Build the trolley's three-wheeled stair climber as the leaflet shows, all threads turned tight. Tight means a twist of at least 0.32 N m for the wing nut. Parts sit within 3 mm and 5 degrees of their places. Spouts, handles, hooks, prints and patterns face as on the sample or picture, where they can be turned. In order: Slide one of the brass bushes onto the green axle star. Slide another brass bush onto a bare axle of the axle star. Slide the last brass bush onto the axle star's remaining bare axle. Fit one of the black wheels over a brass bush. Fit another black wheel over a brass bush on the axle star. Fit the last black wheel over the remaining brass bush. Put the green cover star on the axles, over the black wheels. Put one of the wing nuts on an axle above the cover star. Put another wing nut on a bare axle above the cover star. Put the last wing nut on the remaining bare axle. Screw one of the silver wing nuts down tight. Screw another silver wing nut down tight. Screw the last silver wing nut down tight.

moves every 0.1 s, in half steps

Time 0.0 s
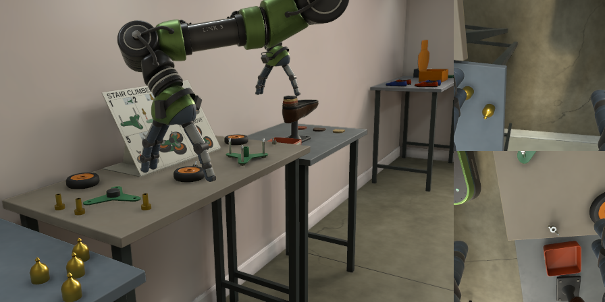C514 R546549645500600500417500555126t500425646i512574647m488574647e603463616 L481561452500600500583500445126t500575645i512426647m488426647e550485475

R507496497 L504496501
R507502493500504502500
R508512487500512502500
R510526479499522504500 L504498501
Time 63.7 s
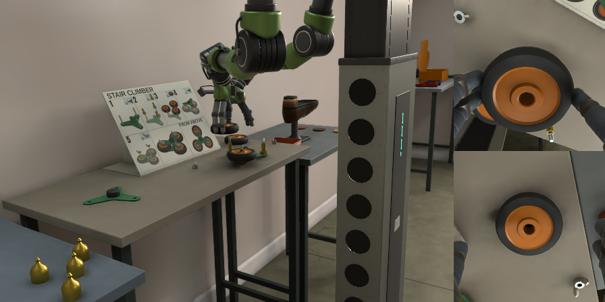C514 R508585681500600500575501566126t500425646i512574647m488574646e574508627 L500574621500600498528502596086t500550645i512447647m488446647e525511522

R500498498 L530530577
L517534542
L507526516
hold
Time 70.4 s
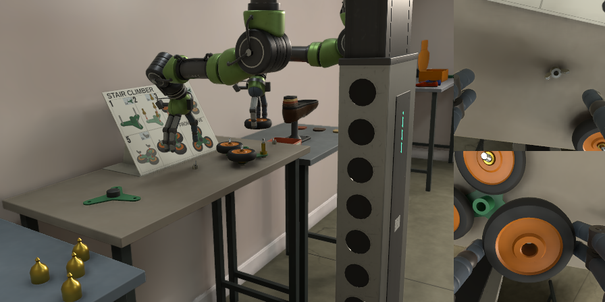C514 R528573629500600501525499597086t500447645i512550647m488550647e602510598 L466579583500600500551499586112t500565645i512436647m488436647e526511517

R529528430498472500500 L410512383498512500500
R518536461 L410512383498512500500
R508532481 L410512383498514502500
R503522494 L410512383498514502500
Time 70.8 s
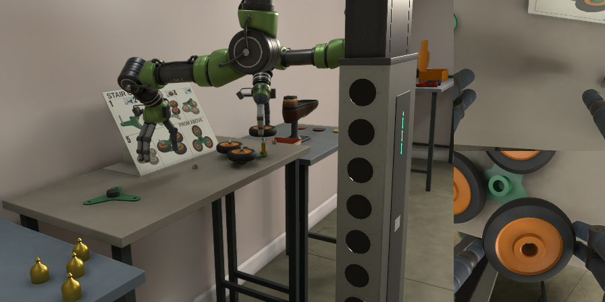C514 R530578623500600501516499599086t500447645i512550647m488550647e607509597 L451581564501600501557499582112t500565645i512436647m488436647e521511519

L410514383498514502500
R502502498 L408514383498514500500
L410512383498514500500
L411512386498516500500
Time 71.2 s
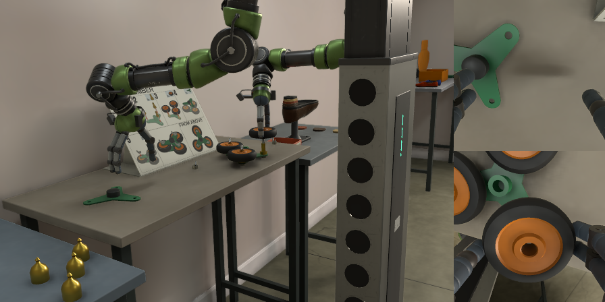C514 R530579623500600500515500599086t500447645i512550647m488550647e607509597 L436583546501600501563499577112t500565645i512436647m488436647e510510520

L423510398500516500500
L440508420500514500500
L461504446
hold
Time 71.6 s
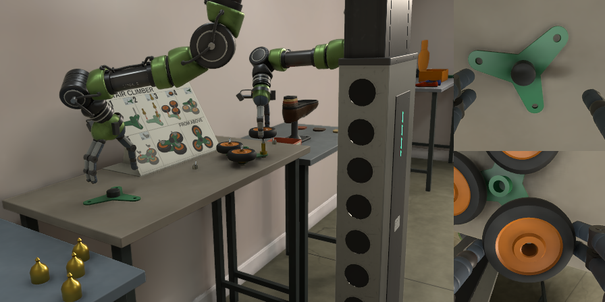C514 R530579622500600500516500599086t500447645i512550647m488550647e607509597 L426585533501600501568499573112t500565645i512436647m488436647e498507518

L492500486498502502500
L499498496
hold
L502498500
hold
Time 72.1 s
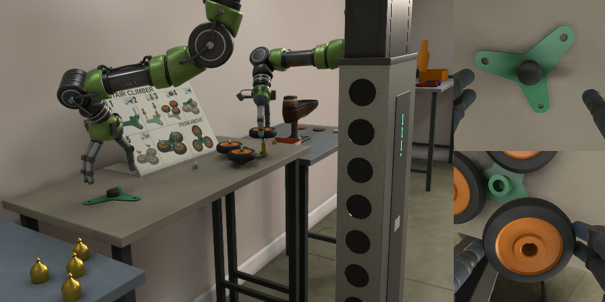C514 R530579622500600500516500599086t500447645i512550647m488550647e607509597 L426585533500600500569500572112t500565645i512436647m488436647e497507517

hold
R502500502 L504498503
L503498505
hold
hold
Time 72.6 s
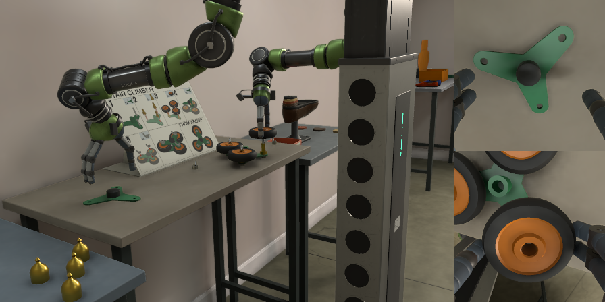C514 R530579623500600500516500599086t500447645i512550647m488550647e607509597 L426585533500600500569500572112t500565645i512436647m488436647e497507518

hold
hold
R504502499 L502506498t500495500i500504500m500504500
R506504499 L502514498
R506506499 L502522498t500495500i500504500m500504500
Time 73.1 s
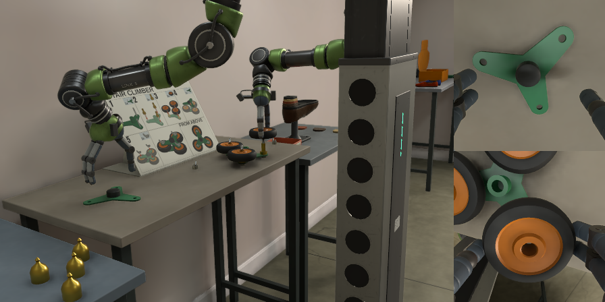C514 R531580623500600500516500599086t500447645i512550647m488550647e607509597 L426586533500600500569500572105t500562645i512439647m488439647e497507518

R504506499 L502524498t500495500i500504500m500504500
R502508498 L502526500t500495500i500504500m500504500
R502512498 L502526500t500495500i500504500m500504500
R502524500 L502526500t500495500i500504500m500504500
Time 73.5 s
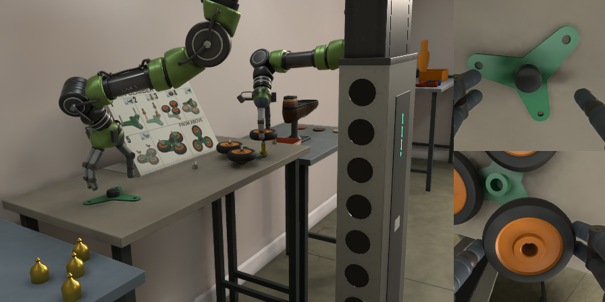C514 R531581623500600500516500599086t500447645i512550647m488550647e607509597 L426590533501600500569500572095t500556645i512443647m488443647e495506518

R502536500 L502524500500500502500t500495500i500504500m500504500
R502544500 L502524498t500495500i500505500m500504500
R502546500 L502522500t500495500i500505500m500504500
R502538500 L502518500t500495500i500505500m500504500
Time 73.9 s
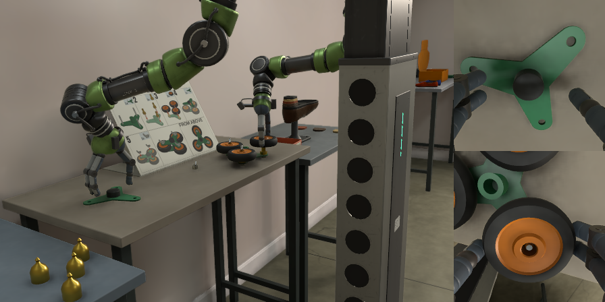C514 R531588623500600500516500599086t500447645i512550647m488550647e606509598 L426594533500600500569500572084t500550645i512449647m488448647e493505518

R502528500 L502516500t500495500i500505500m500504500
R502520500 L502512500t500495500i500505500m500504500
R502514500 Lt500495500i500505500m500504500
Lt500495500i500505500m500505500
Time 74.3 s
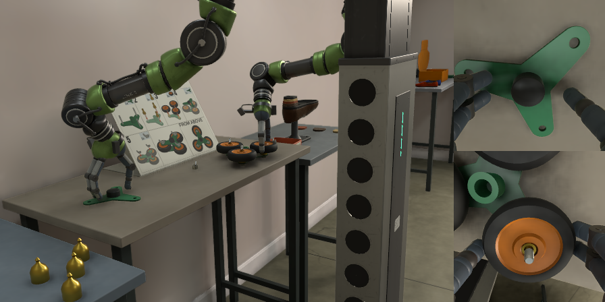C514 R531592623500600500516500599086t500447645i512550647m488550647e605510599 L426597533500600500569500572073t500544645i512455647m488452647e492505518

L502500498t500495500i500505500m500505500
Lt500495500i500505500m500505500
Lt500495500i500505500m500505500
Lt500495500i500505500m500505500
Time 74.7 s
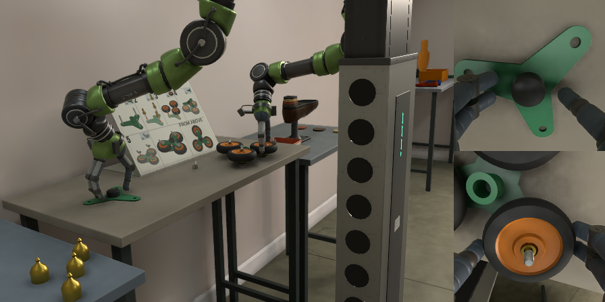C514 R531592623500600500516499599086t500447645i512550647m488550647e604510599 L426597533500600500569500572062t500538645i512460647m488458647e492505518

Lt500495500i500505500m500505500
Lt500495500i500505500m500505500
Lt500495500i500505500m500505500
Lt500495500i500505500m500505500
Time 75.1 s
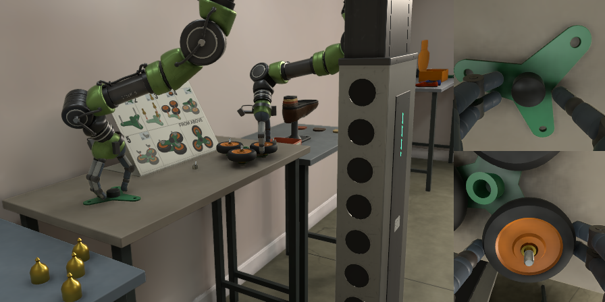C514 R531592623500600500516499599086t500447645i512550647m488550647e605510599 L426597533500600500569500572050t500532645i512466647m488464647e492505518

Lt500495500i500505500m500505500
Lt500495500i500505500m500505500
Lt500495500i500505500m500505500
Lt500495500i500505500m500506500
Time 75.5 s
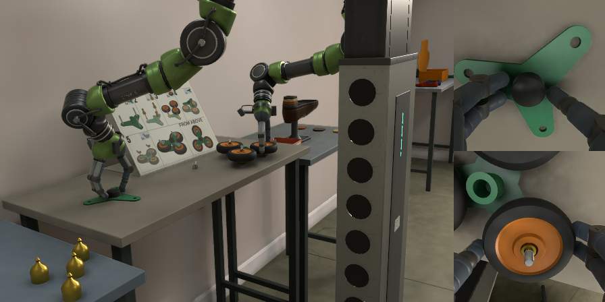C514 R531592623500600500516499599086t500447645i512550647m488550647e605510599 L426597533500600500569500572038t500526645i512472647m488470647e492505518

Lt500495500i500505500m500506500
Lt500498500i500505500m500506500
Lt500501500i500505500m500506500
Li500501500m500506500
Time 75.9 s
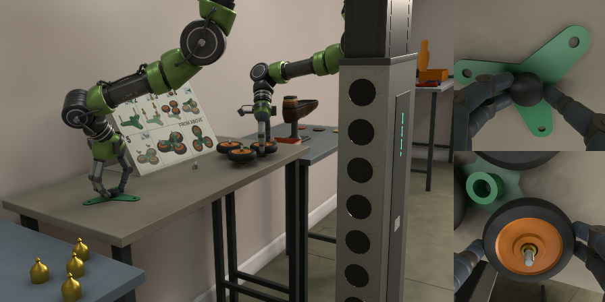C514 R531592623500600500516499599086t500447645i512550647m488550647e605510599 L426597533500600500569500572030t500523646i512476647m488476647e492505518

Lm500506500
Lt500497499i500503499m500502499
Lt500492498i500506498m500504498
hold
Lt500492498m500505499
Lt500491497i500506498m500506498
Li500507498
Rt500507500i500494500m500494500 L502488500
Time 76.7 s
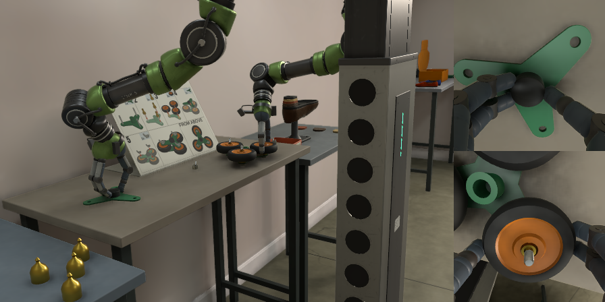C514 R531592623500600500516499599086t500447645i512550647m488550647e605510599 L426597533500600500569500572027t500522645i512478646m488479646e492505518

Rt500499500i500500501m500500501 L502472500
R502492498t500499500i500502500m500502500 L514452513500496500500t500491497i500508498m500507498
R504478499t500498500i500503500m500503500 L538438534500488500500i500507498
R504454501t500497500i500504500m500504500 L566432559500482500500i500508498
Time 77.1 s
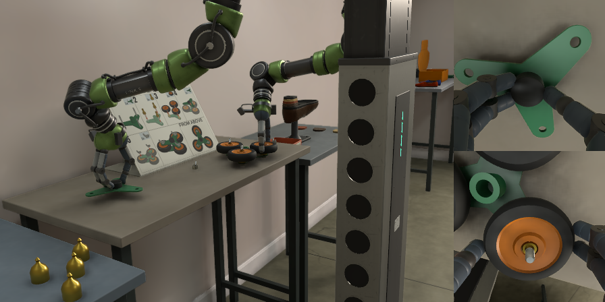C514 R531590622500600501516499599091t500445645i512552647m488553647e605510598 L428590536500600500566500575027t500522645i512478646m488479647e497507518

R504430501t500492500i500508500m500508500 L587438579500476500500t500490497i500509498m500508498
R506422513500506500500t500491500i500511499m500510499 L599446592502476500500t500489496i500510497m500509497
R512430533500520500500i500508499 L604456597502476500500t500488496i500511497m500510497
R518450556500536500500 L606464599502476500500
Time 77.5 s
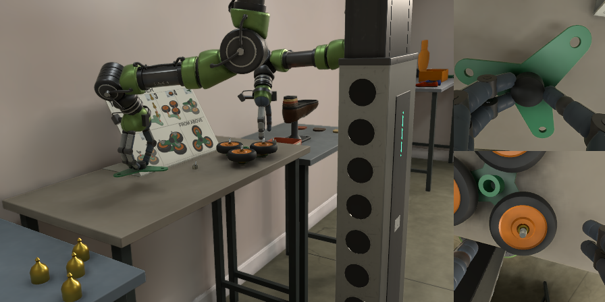C514 R532579625500600501521499598109t500436645i512563646m488562647e607509597 L444582550499600500556501583026t500522645i512478647m488479646e515511519

R523470575500544500500i500502500m500502500 L606468599502478498500
R524486590500548500500 L608472599502478498500
R526498599500548500500 L608472599502478498500
R528508603500550500500 L608474599502478500500
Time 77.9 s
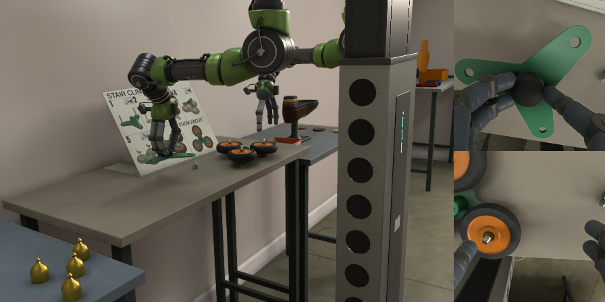C514 R535577640500600500546500589111t500435645i512564646m488564647e603509594 L461578566500600500545500589026t500522645i512478647m488479646e529511515

R530514603502550500500 L608476599502478500500
R530520603502550500500 L610478600502478500500
R530526603502548500500 L610478600502478500500
R528532599502548500500 L608480599502478500500
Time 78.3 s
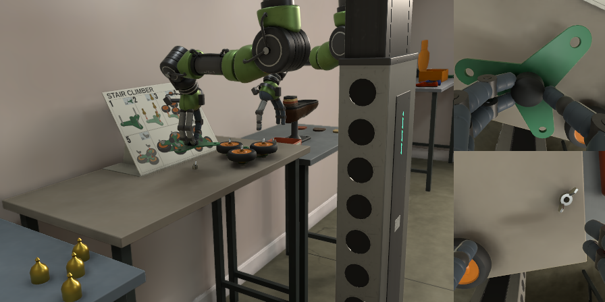C514 R540580657500600500569501573111t500435645i512564646m488564647e596510596 L478575582500600499534501594026t500522645i512478647m488479646e536511509

R527540593502548500500 L608482599502478498500
R523544575502544500500 L607484601502478498500
R517544552500534500500 L607486601502478498500
R511536530500522500500 L607488601504478501500
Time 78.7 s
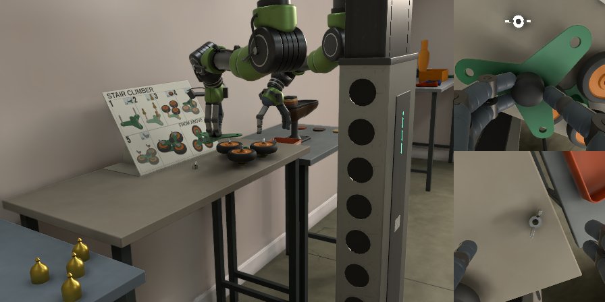C514 R543587668499600499583501555111t500435645i512564646m488564647e592511601 L495572598500600499522501598026t500522645i512478647m488479646e533511506

L609492602504476501500
L604500597502476500500
L597514589502474498500
L575526569502478498500
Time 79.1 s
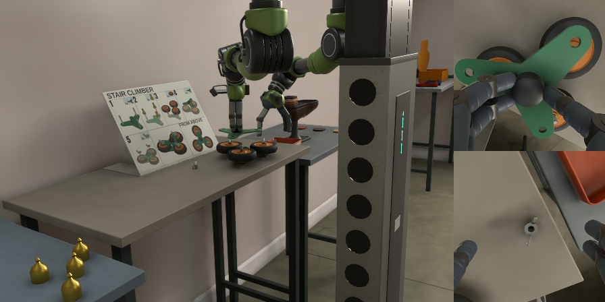C514 R543589670499600500585501553111t500435645i512564646m488564647e591511602 L511574614500600500509500600026t500522645i512478647m488479646e528511511

L547536543
L523532519
R500498498
L502508498
